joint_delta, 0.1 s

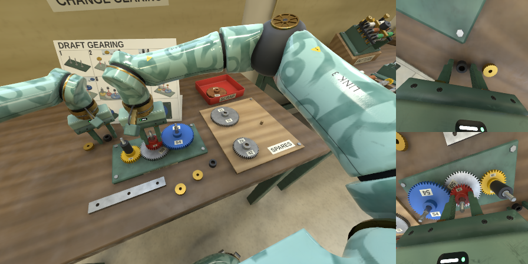R joints 119 8 -105 86 -104 94 -130, 530 10 60, 0 0 -100, 4 100 0, 29. L joints 112 24 -109 69 -106 91 -150, 646 175 3, 0 0 -100, -24 97 0, 39. Torso joints 173. Base. Camera 218 -27 411, 62 -23 -75, -35 -94 0

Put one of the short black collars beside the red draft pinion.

R497501499502499497502488 L500500500499500501499500
